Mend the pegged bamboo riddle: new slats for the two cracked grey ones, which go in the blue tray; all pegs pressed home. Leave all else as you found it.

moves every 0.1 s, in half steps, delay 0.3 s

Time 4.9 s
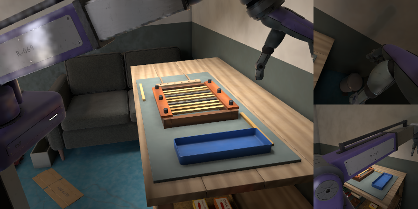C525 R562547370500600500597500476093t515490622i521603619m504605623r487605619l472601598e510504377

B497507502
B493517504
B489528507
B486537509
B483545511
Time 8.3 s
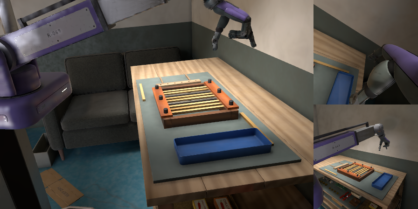C525 R556548444500600500599500485062t515492622i516602619m506536587r491532579l482533571e503504445

R507562590t500512500i500489502
R506562592t500510500i500489501
R506564592t500507500i500490501
R508564593t500506500i500490500
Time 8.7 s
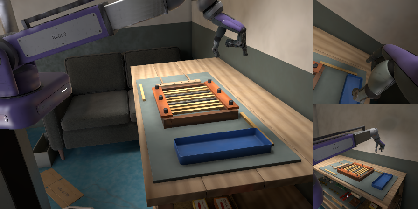C525 R557558459500600500599500485043t515505622i515590622m506536587r491532578l482532570e504512457

R508564593i500495500
R508564593501498498500t500505500i500496500
R508564593t500506500
R508562593t500498500i500498500
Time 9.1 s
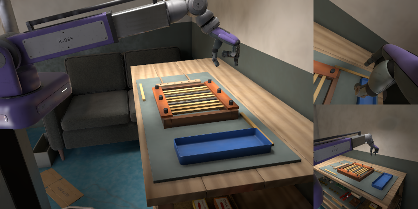C525 R559572477500600500599500485027t515515622i515577623m506536587r491532578l482532570e506523472

R508562593t501508498i501486498m500499498r500499498l501500499
R506562592t500498500i500497500m501500500r500499500l501500501
R508564593502498501500t500502500m500500501
R508564588t499500500i499503500m500500501l500500501
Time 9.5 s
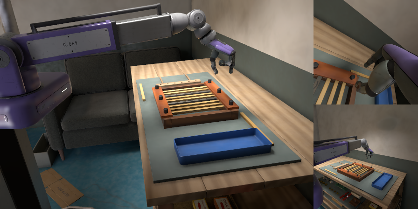C525 R561585497500600499599500486023t515518622i515574623m506536587r491532578l482532570e508535489

R506564583t501514497i501489498m500499498r500500497l501500498
R504558567t500503500i500501500m499500500r500500499l500501500
R502548542m500501500
R500530520i499508501m500501501l500500502
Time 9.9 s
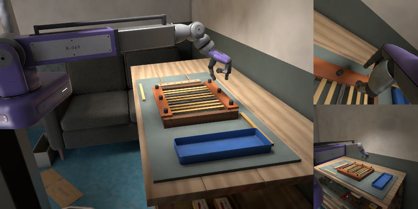C525 R563598515500600500599500486018t515520622i515570623m506536587r491531579l482532570e511546504

hold
R498500499
hold
hold
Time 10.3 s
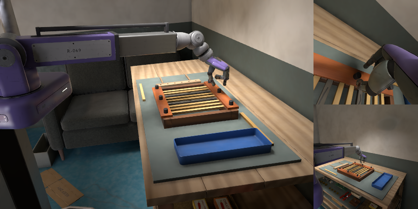C525 R564608523500600500599500486016t515523622i515572623m506537587r491531578l482532570e513555513

hold
hold
R499494497
R497494497
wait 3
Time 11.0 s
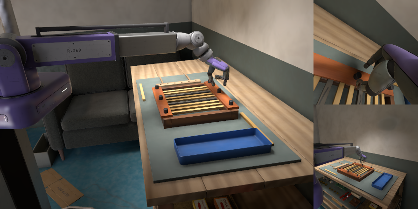C525 R564607523500600500599500486016t515523622i515572623m506537587r491531578l482532571e513555513

R498512499t500503500i500497500
R499526497t500506500i500494500
R501532498501500498500
R499530497t500505500i501494499
R498518499t500504500i501495499
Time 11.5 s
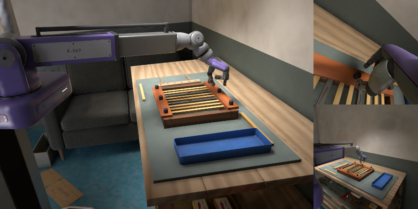C525 R564608523500600500599500486016t515523622i515572623m506537587r491531578l482532571e512555513

Rt500504500
Rt500504500i500501500
Rt499504500i499503501
Rt499504500
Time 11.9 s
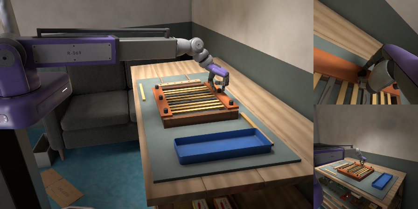C525 R564614523500600500599500486006t515530622i516564622m506537587r491531578l482532571e512561513

Rt500499500i500501500
R499498497i500497500
hold
Ri500499500
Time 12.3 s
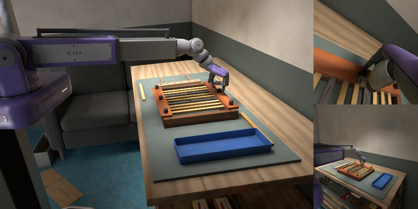C525 R564614523500600500599500486003t515533622i515566623m506537587r491531578l482532571e512561513

Ri500498500
Ri501496499
Ri501495499
Rt500502499i500499500
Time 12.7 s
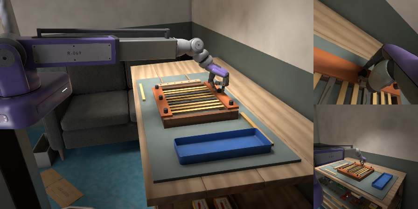C525 R564614523500600500599500486004t515532622i516564622m506537587r491531578l482532571e512561513

Rt502515495i502487497m500499498r500500497l501500498
Rt503526489i504476492m500498496r500499496l502499496
Rt504531485i506468487m500498496r500499496
Rm500498496r500499496l502499496
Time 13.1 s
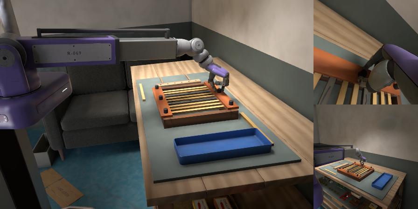C525 R564614523500600500599500486003t515531622i516562622m506537587r491531578l482532571e512561513

Rt504532484i506468485m500498496r500499496l502499496
Ri506468486m500499496r500499496
Rm500499496r500499496l501499496
Rm500499496r500499496l501500497
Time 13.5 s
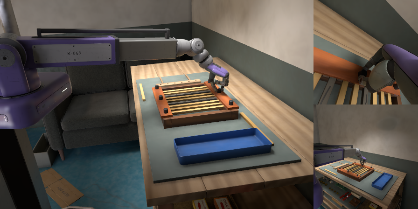C525 R564614523500600500599500486000t515534621i516560622m506534582r492530574l483531566e512561513

R498490499m500499496r500499496l500500497
R496480498m501499496r500499496
R496468498m501499496r500499496l500500498
R496456498t505532484m500499496r500500496l500501498
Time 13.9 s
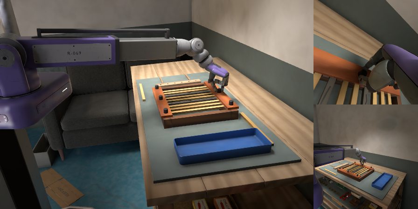C525 R564614523500600500599500486000t515534622i516560622m506533577r492529570l484530561e512561513

R498446499
R497446501m500500497r500500497
R493452521500496500500
R487460545500490500500m500501498r500500497l501500500
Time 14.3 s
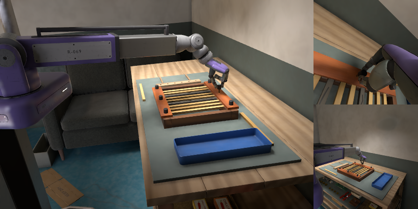C525 R564608523501600500599499486000t515534622i516560622m507532572r492528567l483530558e512557513

R479472574500484500500
R475482594500482500500
R470490605500480500500
R469494608500478500500
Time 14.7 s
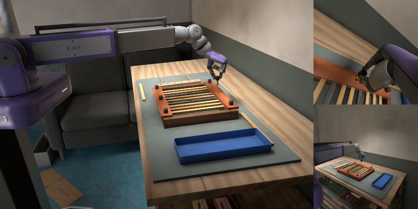C525 R562600529501600500600500491000t515534622i516560622m507532570r492528565l483531557e511549516

R469496608500476500500
R471498607502476501500
R471498607502478501500
R471500607502478501500
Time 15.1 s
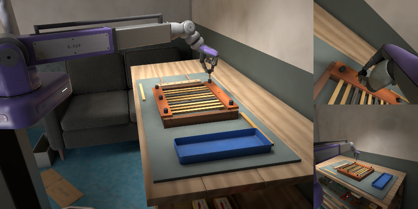C525 R557598550501600499600500505000t515534622i516560622m507533570r492528564l483531557e508547530

R469508607503478499500
R472518601503478499500
R475540587500478500500
R481556568502480501500
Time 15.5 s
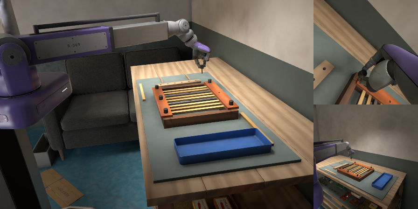C525 R551599572500600500598500521000t515534622i516560622m507533570r492528564l483531557e504547546

R487558540502484501500
R494548515502490501500
R497526501503494499500
hold
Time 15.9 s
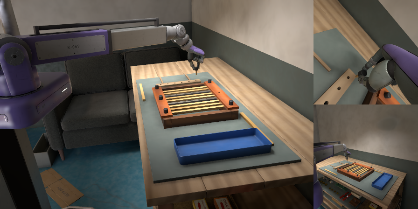C525 R547608589500600500594500534000t515534622i516560622m507533570r492528564l483531557e502554559

Rt506532484
hold
hold
R499500497
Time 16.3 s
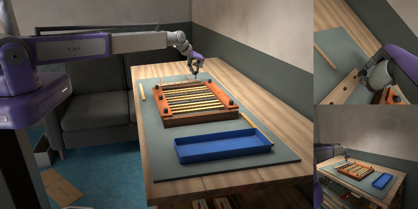C525 R547613590500600501592499538000t515534622i516560622m507533570r492528564l483531557e502560560

R499504497
R499508497
R498508499
R498508499
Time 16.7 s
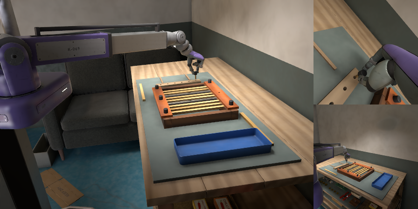C525 R547613590500600501593499538000t515534622i516560622m507533570r492528564l483531557e502560560

R498508499499500502500
R501508498
R501508498501500503500
R501508498500500504500
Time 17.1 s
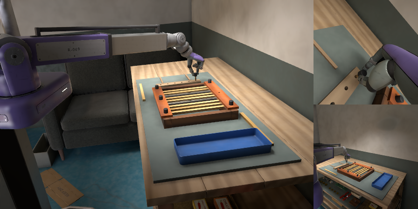C525 R547615590500600501593499538000t515534622i516560622m507533570r492528564l483531557e503562560

R501508498500500504500
R501508498500500504500
R501508498
R501506498499500502500
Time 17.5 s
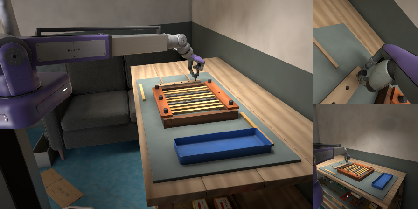C525 R547617590498600501593502538000t515534622i516560622m507533570r492528564l483531557e504563560

hold
hold
hold
Rt504522491i504479493
